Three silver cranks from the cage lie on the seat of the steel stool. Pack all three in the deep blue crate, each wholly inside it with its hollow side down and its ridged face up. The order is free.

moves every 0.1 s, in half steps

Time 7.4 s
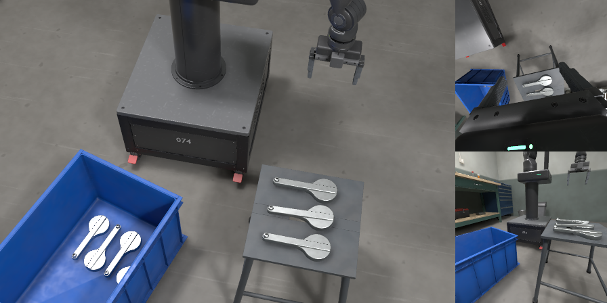C555 R569786510500600500598500479110e536635536

hold
R495504496503504499500
R489510491505512498492
R477520483511520496500
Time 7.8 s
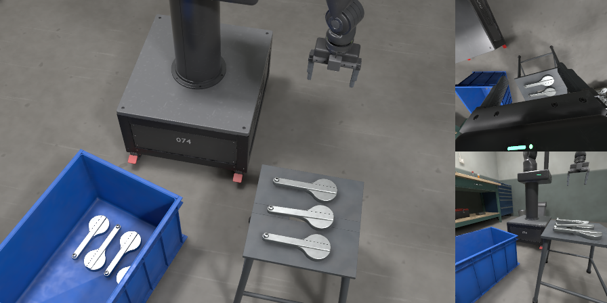C555 R568787510500600502597500475104e535636533

R468530477516528494492
R459538469519538491500
R454542465522544490493
R450546460523546488500
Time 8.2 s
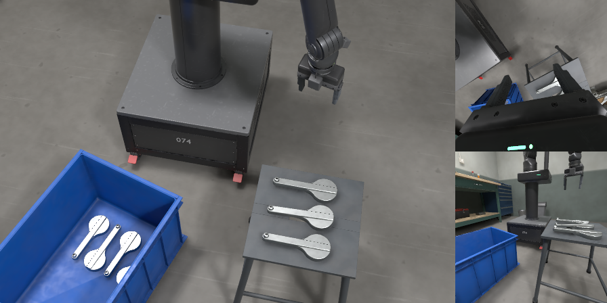C555 R559796503510598516585500448088e524643517

R451548459522546486494
R452546459519548482500
R453546458518548479493
R451546457518548479500
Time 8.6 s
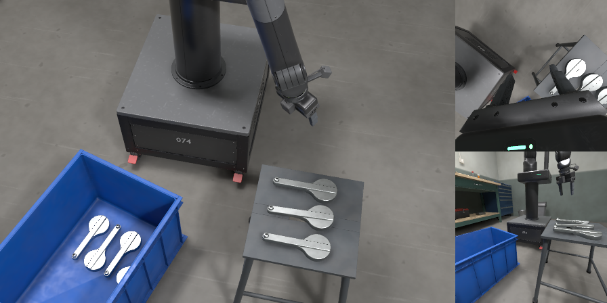C555 R550804495526594522566500425075e500656497

R452546455517548477493
R455546454513548475500
R453546453510548476494
R453546453509546475500
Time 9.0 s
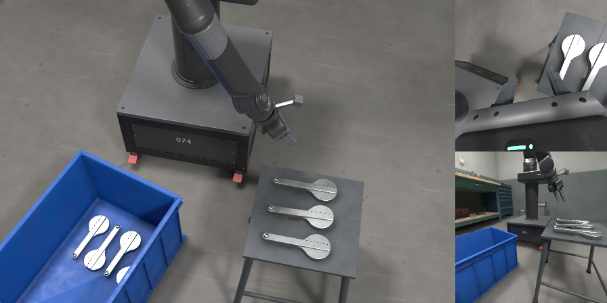C555 R541814486548586519536500407062e468674487

R452544450505546474493
R450544450503548473500
R452544450503548473496
R457540455500542476500
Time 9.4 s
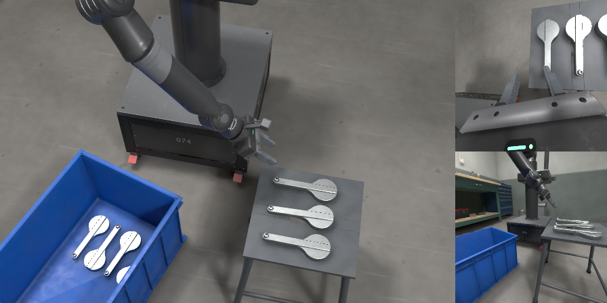C555 R531823475567574502502500400050e433699491

R462534462498536479500
R470526469498528484500
R477518479499522488500
R487510485497514492500
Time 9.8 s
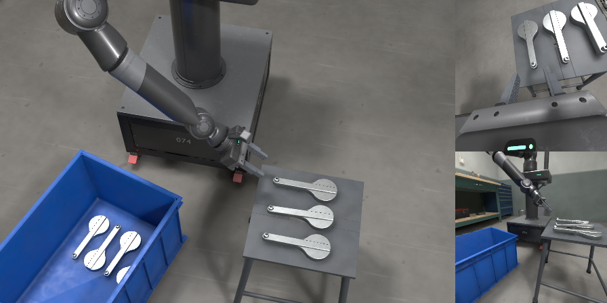C555 R523829467574565484479500402050e415719502

R495504496497506497497
R500500500
hold
hold
hold
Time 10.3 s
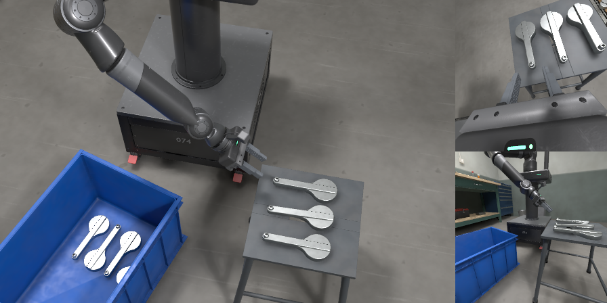C555 R523829467575564483478500402047e412722505

R512512499
R524524495500498500496
R536536494
R542544490
